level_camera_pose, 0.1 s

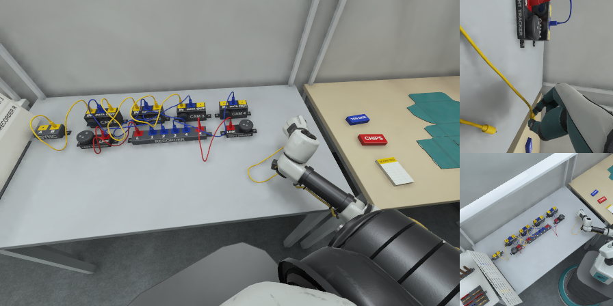R 276 545 497, 67 65 35, -45 -2 89, 1, tips 15 35 124, 16 58 126, 7 45 64, -10 43 56, -22 42 51. Base. Head -29 50. Camera 1402, 2 80 60, 100 -3 0
R569636374567565535455498589001t500500500i500500500m500500500r500500500l500500500 B500500500 E500500

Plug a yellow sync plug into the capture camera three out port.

R557628379556578530460494591000t501507498i501493498l501499500
